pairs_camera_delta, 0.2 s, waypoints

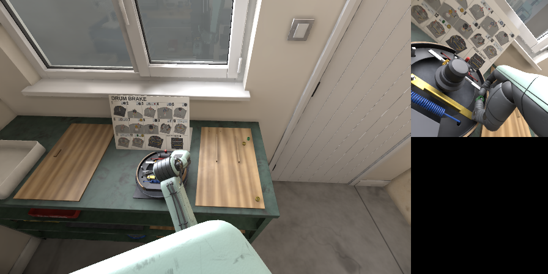R -115 156 845, 10 63 77, 9 -78 62, 3, tips 22 39 128, 24 69 131, 8 54 75, -13 51 68. Base. Head 70 48. Camera 804, 0 -67 -74

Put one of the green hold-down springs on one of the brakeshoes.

position x=+0 y=+0 z=+0 grip=+1 thumb thumb_x=+0 thumb_y=-1 thumb_z=+0 index index_x=+0 index_y=+1 index_z=+0 middle middle_x=+0 middle_y=+0 middle_z=+0 ring ring_x=+0 ring_y=+0 ring_z=+0 | base forward=+0 left=+0 turn_left=+0.0
